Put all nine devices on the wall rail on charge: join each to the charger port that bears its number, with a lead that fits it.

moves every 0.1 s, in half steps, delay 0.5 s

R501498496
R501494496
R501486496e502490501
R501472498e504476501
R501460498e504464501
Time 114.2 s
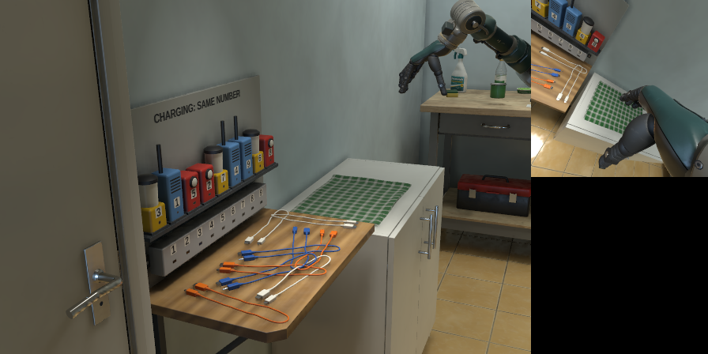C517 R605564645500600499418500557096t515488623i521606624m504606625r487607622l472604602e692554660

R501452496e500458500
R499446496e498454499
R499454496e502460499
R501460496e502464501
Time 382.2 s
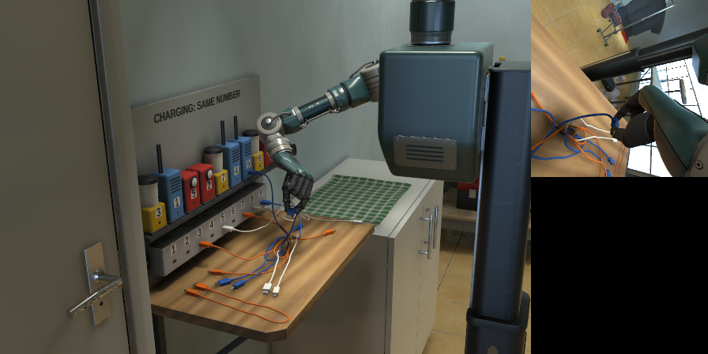C517 R511627588474588460581497441003t513535625i518560626m507545563r490543556l478542551e574552626

R457506484496558512500
R457510484497558513500
R454514484498558516500e511504499
R450520486499556517500
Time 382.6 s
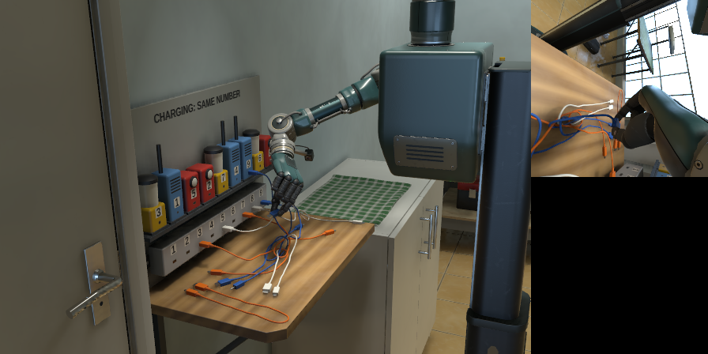C517 R501627585453584474543496410003t512535624i515560626m507545563r490543556l478542551e583554627

R450524489502552517500
R453528491503548515500
R452532496505542517500
R447540499506534518500
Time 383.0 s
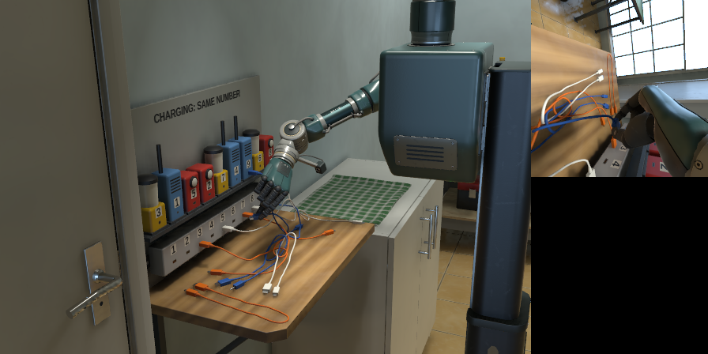C517 R492628583441580493506495400003t512535624i515560626m507545563r490543556l478542551e587555627

R452544503507522513500
R466538504505510509500t507527489
R482524504
Rt506524491i504477490
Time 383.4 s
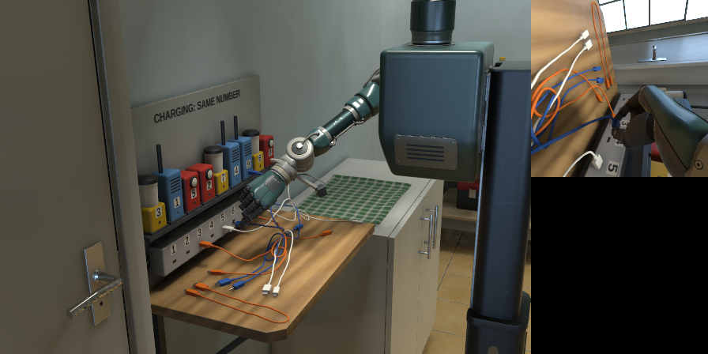C517 R481634583434573517469494405003t512535624i515560626m507545563r490543556l478542551e582555627

Rt505516495i503484494
R499498494t504514496i500487495
Rt506514496
Ri500487496
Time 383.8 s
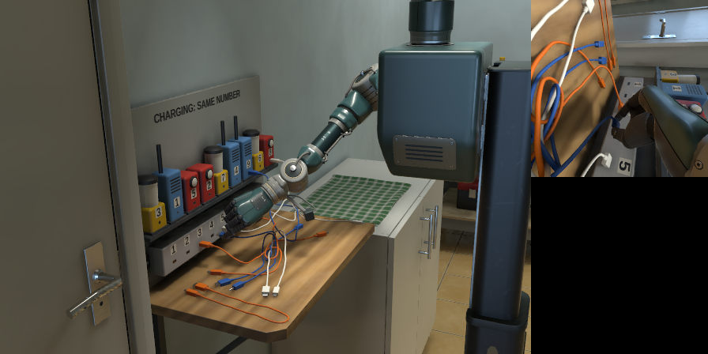C517 R472642585431567529456493410003t512535624i515560626m507545563r490543556l478542551e570557624

hold
hold
Rt501514496i502487496
Rt500512496i502488496
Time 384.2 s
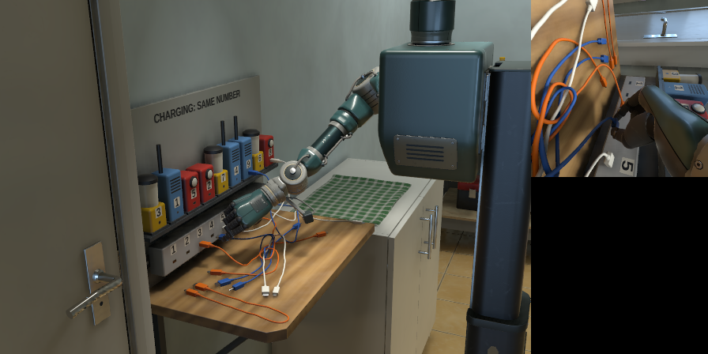C517 R471643586431566529456494410004t513534625i516560626m507545563r490543556l478542551e570559624

hold
Rt500511497i502489497
hold
Rt501511497i502490497
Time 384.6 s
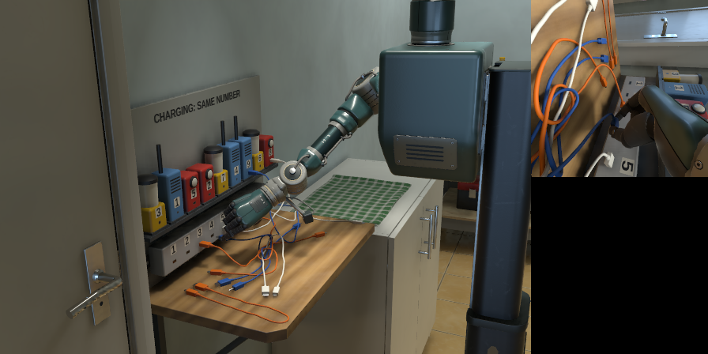C517 R471643586431566529456494410004t516534625i515561626m507545563r490543556l478542551e570559624

Rt501510497i501490497m500500501r500500501
Rl501500501
hold
hold
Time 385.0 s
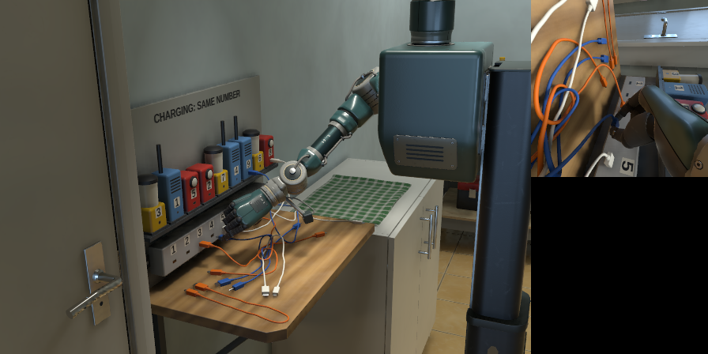C517 R471643586431566529456494410004t514534625i516561626m507545563r490543556l478542551e570559624

hold
R499496494
hold
hold
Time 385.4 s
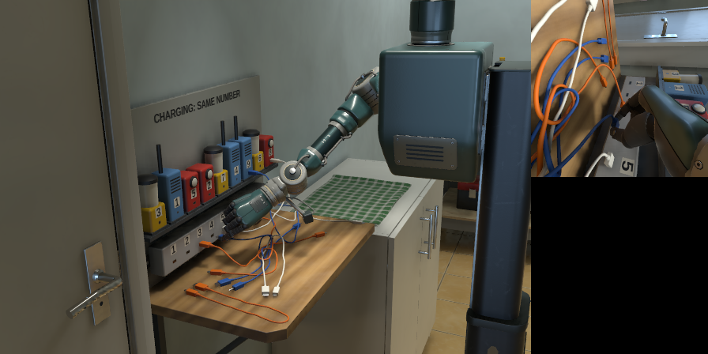C517 R471643586431566529456494410004t514534625i515561626m507545563r490543557l478542551e570559624

hold
R491496488504504501500
R487498490510510500500
R487498497511508499500t501511497m500500501
R494500501t501510497
R499498502
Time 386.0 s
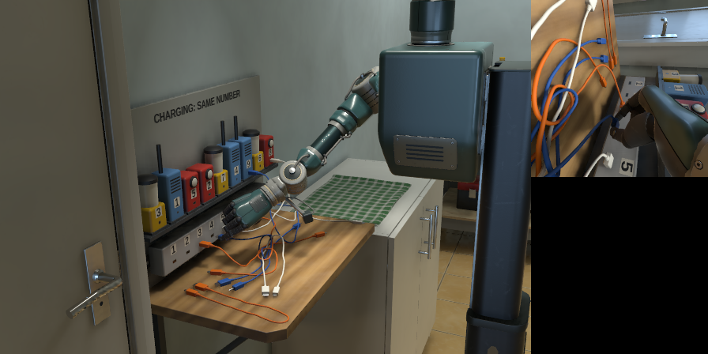C517 R471643585431566529456494410004t514534625i515561626m507545563r490543557l478542552e569559624

R499498502t501510497
R497498500
R496498499
R494498498
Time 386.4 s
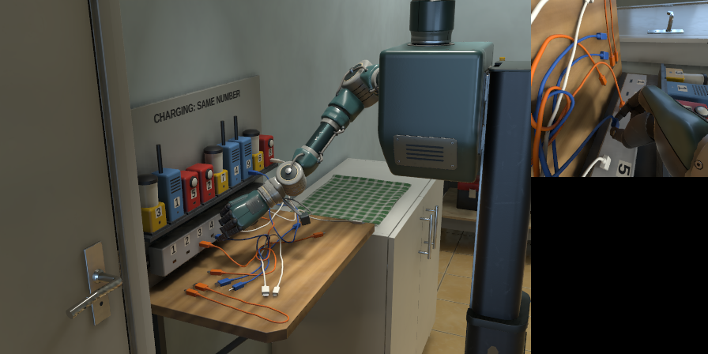C517 R469643585432565535453498412004t514534625i515561626m507545564r490543557l478542552e562554623

R496498499
R496498499t501511497
Rt500513496i502488496
Rt500514496i502487496m500500499
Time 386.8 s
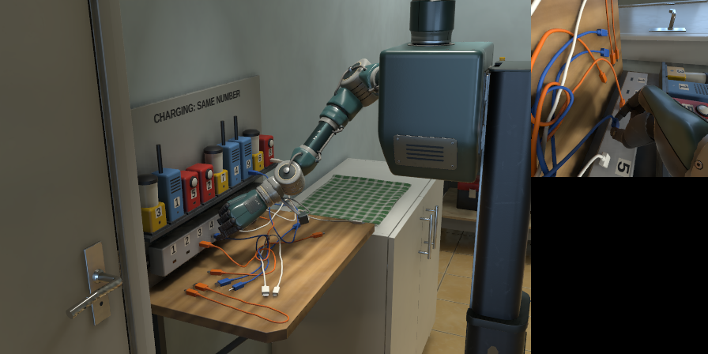C517 R468643586433565536452499412004t513534625i515561626m507545564r490543557l478542552e561554623

Rt501516495i503486495r500500499l500500499
Rt501520493i503482493
R497496498498496503500t503529488i505473488
R496496499498492506500t503531486i504472487
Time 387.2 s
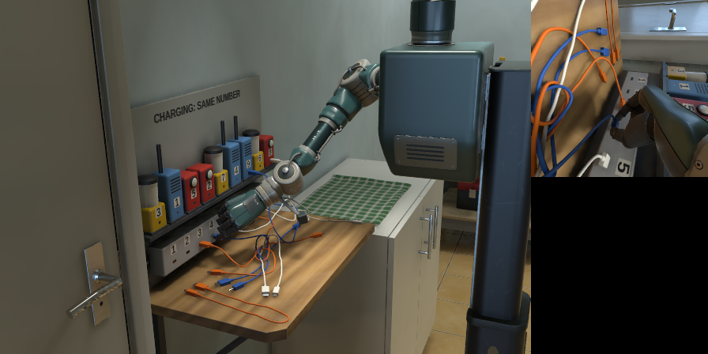C517 R468643586433565536452499412004t514534625i515561626m507545564r490543557l478542552e561554623

hold
R496498499t503530487i505472487
hold
hold
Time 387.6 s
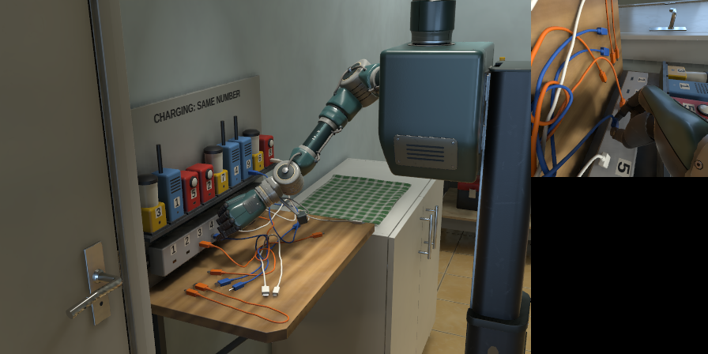C517 R467643586433565535453499412004t514534625i516560626m507545563r490543556l478542551e562555623

R493496499t504534484i505468484
R492496501t505538480i506464480
R488496503t506539479i507463479
R486498504
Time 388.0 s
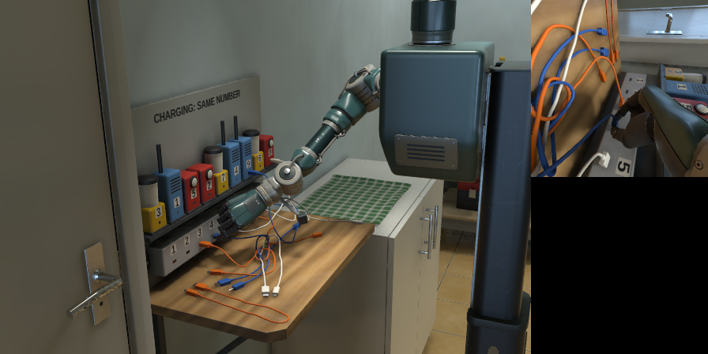C517 R467643586430564533455497411003t513535624i517560626m507545563r490543556l478542551e565557623

R485496506t505539480
R484496508
R481496508
R480496510
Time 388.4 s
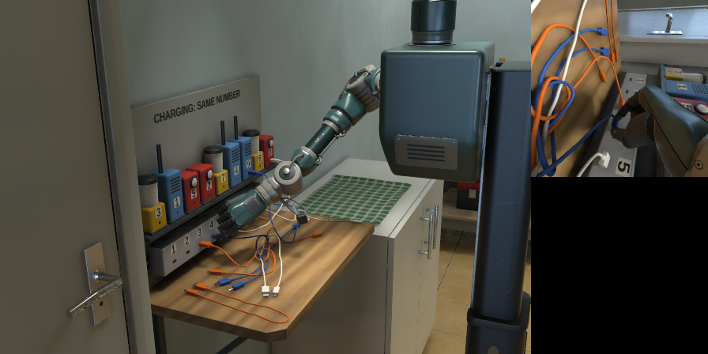C517 R467643586430564532456497410003t513535624i516560626m507545563r490543556l478542551e565558623

R477496510
R482496506
R482494506t506538480
hold
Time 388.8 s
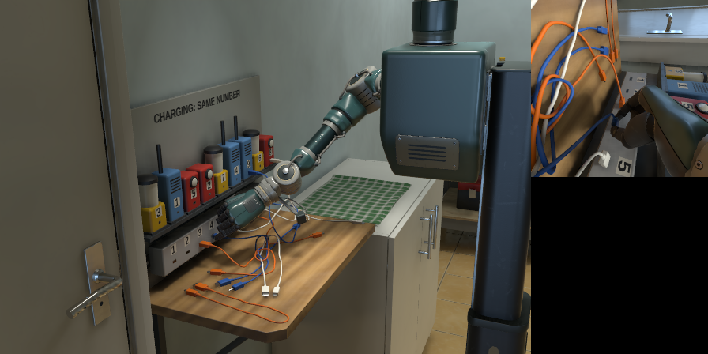C517 R467643587430564532456497410002t514535624i516560626m507545563r490543556l478542551e565558623

hold
R492496501
R499496494t503530487i505470486
R499498494t501511497i502489497
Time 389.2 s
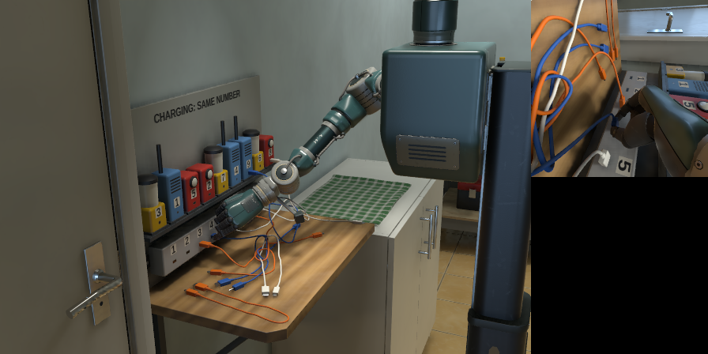C517 R466643587431564532456497410002t514535624i516560626m507545563r490543556l478542551e565559623

Rt501500500i500501500
Rt500499500i499501500
Rt500499499i499502499
Rt500499499i499502499
Rt500495499i499506499m500500502r500499501l500499501
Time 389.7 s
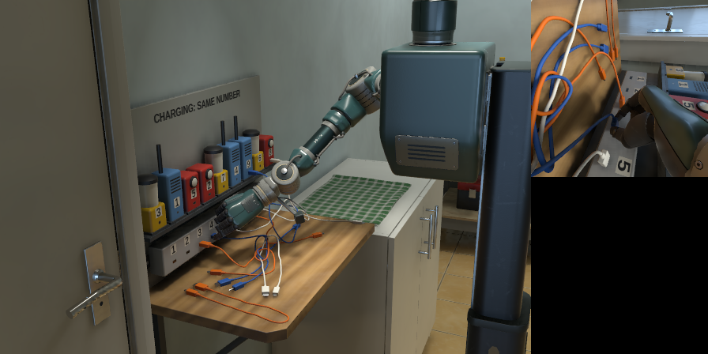C517 R466643587430564532456497410003t515535624i516560626m507545563r490543556l478542551e565558623

Rt500494500m500501504r500497503
Ri500503500m500499506r500498506l501498505
Rt500499500m499499503l501499504
Rt500501500m499498505r500500503l501498504
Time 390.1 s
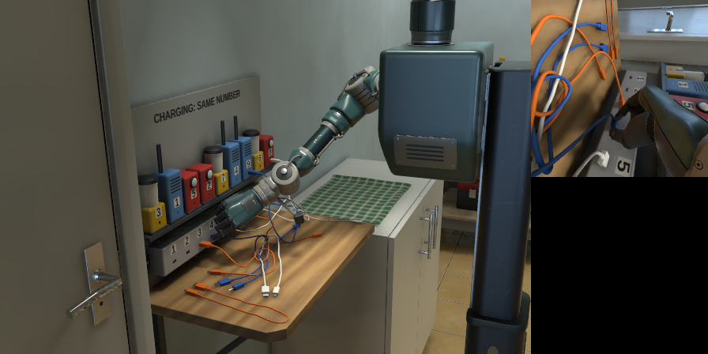C517 R465643587430564533455497411007t515531625i516562625m507545563r490543556l478542551e564559623

Rm499499505r500500502l501499503
Ri500499500m500500505r500500502
Rm500500502r500500502
Rm500501502r500500502l500500502
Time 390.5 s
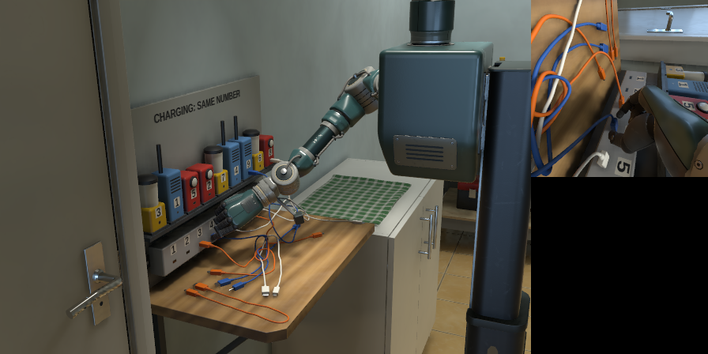C517 R465643587430564533456497410015t515526624i515567625m507545568r490540560l478540554e565558623

R502496497m500500501r500500502
R508492493
R513488490r500500501
R521480486
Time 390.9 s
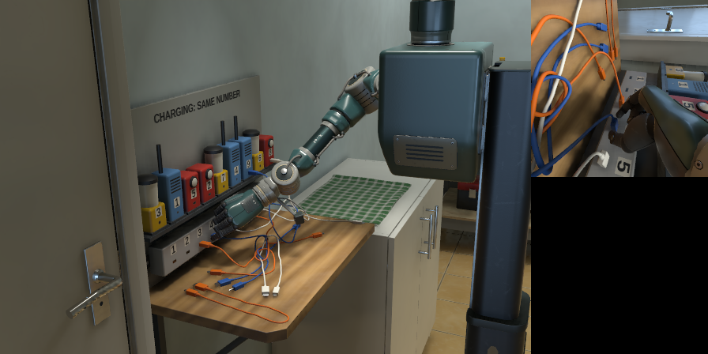C517 R465643587430564533456497411013t515527624i515567625m506543573r490540564l479539558e565559623

R529474479
R536480457502504501500
R535494433504510501500e475488496
R511510412506514499500e446518481
R482522400506514499500e419538464
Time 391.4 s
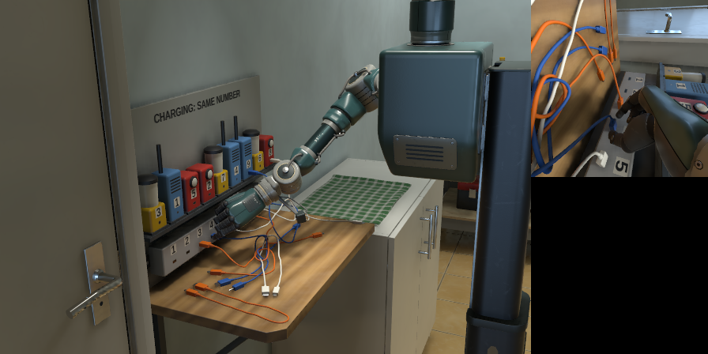C517 R467641586430564533455497411013t515527624i516567625m506543574r490540566l479539559e565557623

R464528398506510499500e406546449
R458528401504506501500e409544441
R461526411e423538442
R465524422e438534446
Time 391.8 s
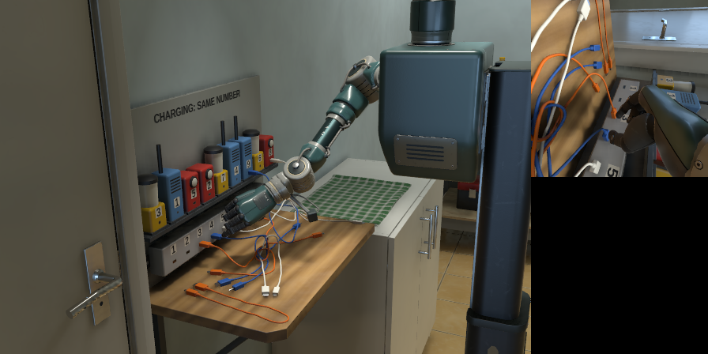C517 R474638578431563536452497412013t515527624i516567625m506543574r490540566l479539559e564552624

R473518441e457524458
R481512460
R490506480
R499502492
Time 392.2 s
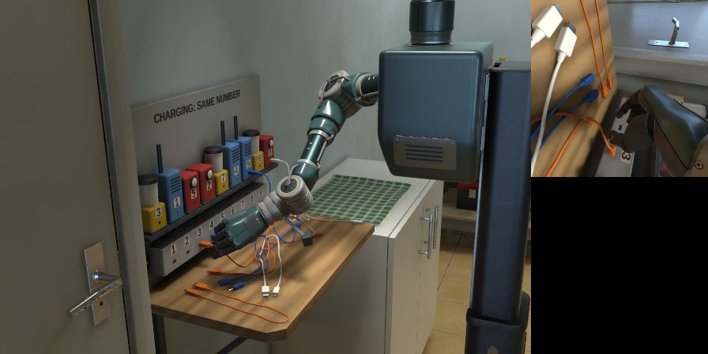C517 R467643557434561543446501416013t515527624i516567625m506543574r490540566l479539559e544561613

hold
hold
hold
hold
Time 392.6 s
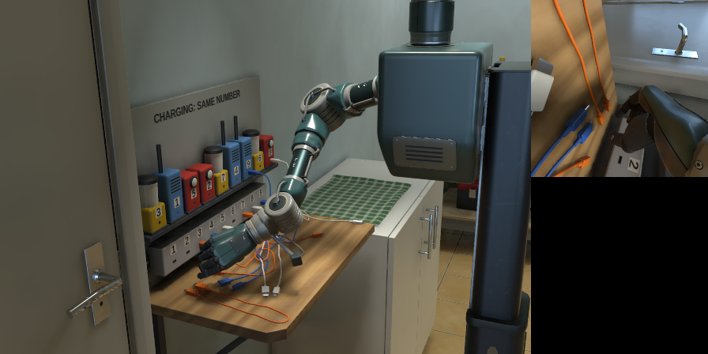C517 R461648544434561543445501416013t515527624i516567625m506543574r490540566l479539559e534566604

hold
R500500500
hold
R501500498
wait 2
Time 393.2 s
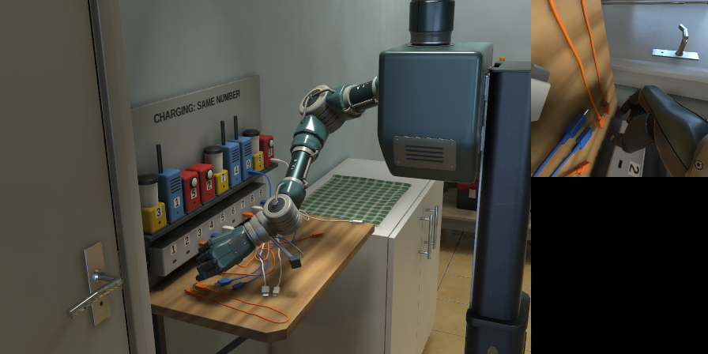C517 R461648544434561543446500416013t515527624i516567625m506543574r490540566l479539559e534567603

R497512498500502500500
R493524499500504500500
R493528499
R496528499
R498522499
R501516498
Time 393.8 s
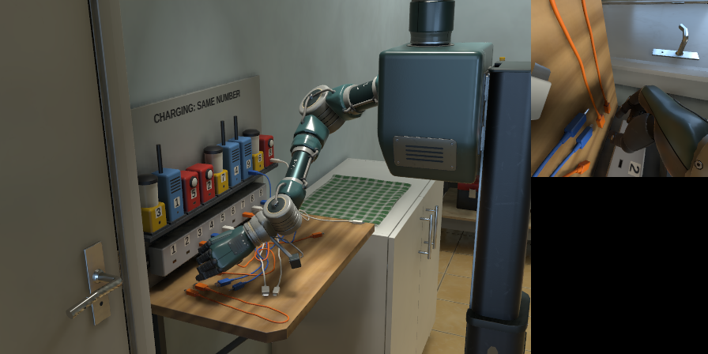C517 R461648544434561543445500416013t515527624i516567625m506543574r490540566l479539559e534568603

hold
hold
hold
Rt500502500i500499500
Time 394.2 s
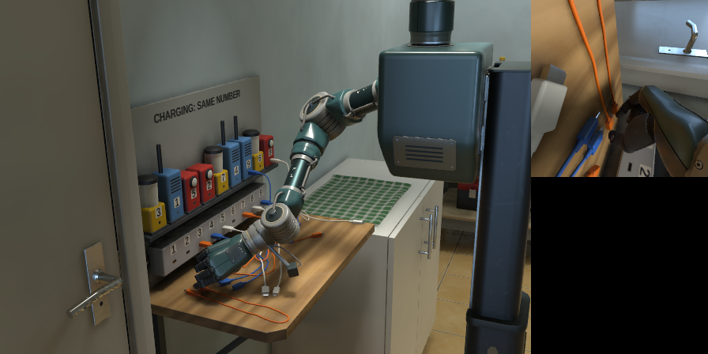C517 R459654544435561544444500417013t515527624i516567625m506543574r490540566l479539559e534572601

R501504498t500504500i500497500
Rt500504500
Rt500504500i500497500
Rt500504500i500497500
Rt500504500i500497501
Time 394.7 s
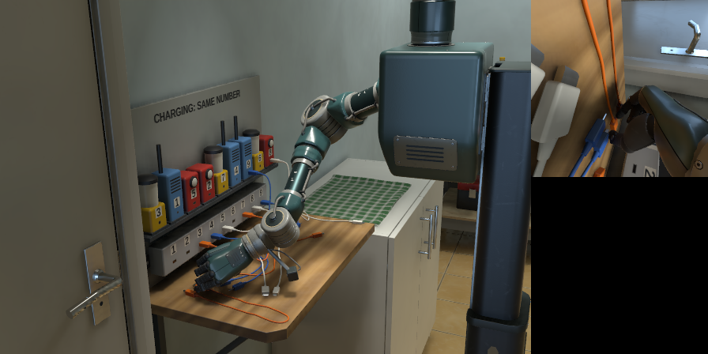C517 R459655544434561544444500417013t515527624i515566625m506543574r490540566l479539559e534573601

Rt501500500
Rt501508498i501493498m500500499r500500499
Rt502518494i503484494m500500497r500500497l501501498
Rt503526490i504477489
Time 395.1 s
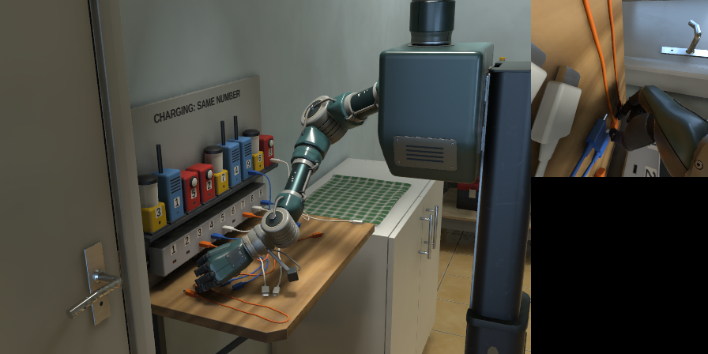C517 R459656544434561544444500417007t515531624i515562625m506543574r490540566l479539559e534573601

Rt503524490m500500497r500500497l501500497
Rt503525490i505476490m500500497r500500497l500500497
Rt502522492i504479492m500500497
Rt502520493i504481493m500500497r500500497l500500498
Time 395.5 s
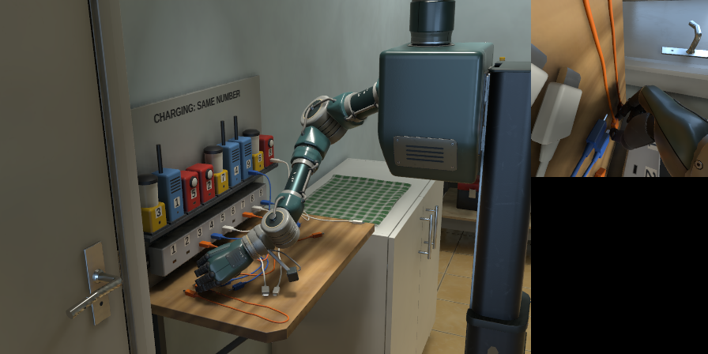C517 R459656544435561544444500417005t515533624i515561626m506543574r490540565l479539559e534573601

Rt502517494i503483493m500500497r500501497l500501498
Rt502520493i502480492m500500497l501501498
Rt503522492i502478491m500500497r500501497l500501498
Rt503519494i503481493m500500497l500501498
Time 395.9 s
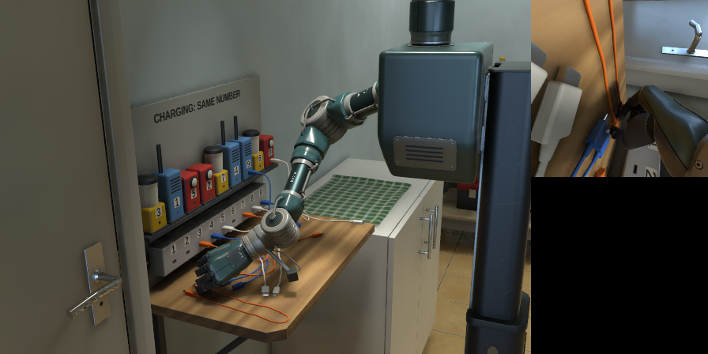C517 R459656544435561544444500417003t515534624i515560625m506544570r490540562l479539556e534573601

R500494497t503522492i504478491r500501498
R500482497t504525490i505476489m500501498l500501499e493482505
R502464497t503519493i503481493r499501499e494470511
R512446494t502511497i502489497r499501499e499462517
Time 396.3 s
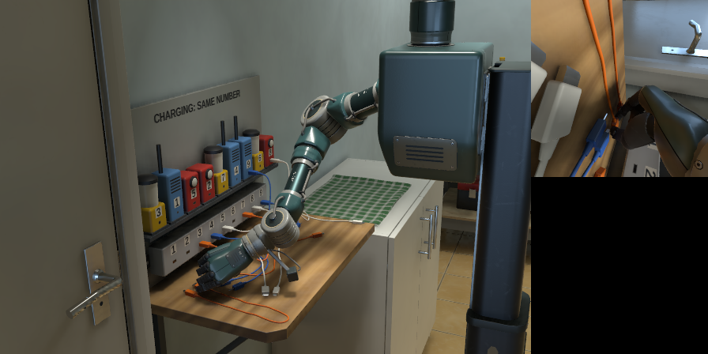C517 R459656544435561544444500417003t514534624i515560625m506544567r490541559l479540553e534573601

R522428495e504454524
R529412495i502488496e506440531
R534404502t502513496i502487495r500501500e514436534
R540404511t502515495i502484494e523432536
